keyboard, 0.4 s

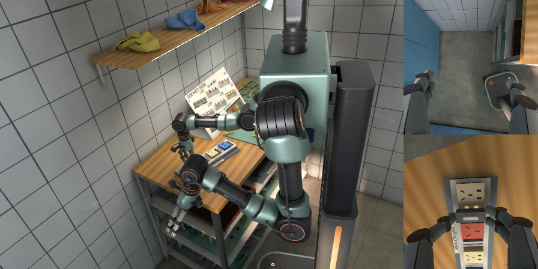R -202 940 1161, 0 100 0, -63 0 77, 50, tips 0 -34 146, 12 33 147, -12 33 147. L -175 795 686, -28 96 8, 60 11 79, 126, tips 0 75 145, 12 -74 147, -12 -74 147. Base. Camera 1011, -9 56 82, 99 15 0

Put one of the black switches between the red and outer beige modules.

R> a1 f12 w1 q1 j1 x15
